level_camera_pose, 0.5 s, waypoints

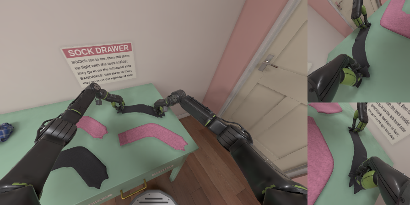R 37 541 484, -1 100 1, -81 -1 59, 0, tips 16 45 121, 21 57 124, 5 55 123, -12 54 122, -27 56 109. L -250 540 526, 1 100 1, -92 1 -39, 0, tips 17 -46 121, 22 -59 125, 5 -56 124, -12 -54 122, -28 -56 109. Base. Head 0 42. Camera 737, 0 67 74, 100 0 0
R509635371499600501419499559000t500500500i500500500m500500500r500500500l500500500 L437635381501600501408501461000t500500500i500500500m500500500r500500500l500500500 B500500500 E500500

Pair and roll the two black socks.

R509635371500600500419500559000t502523489i499482493m500494498r500497500l500497500 L437635381500600501408500461000t502477488i499518493m500507497r500502500l500501500
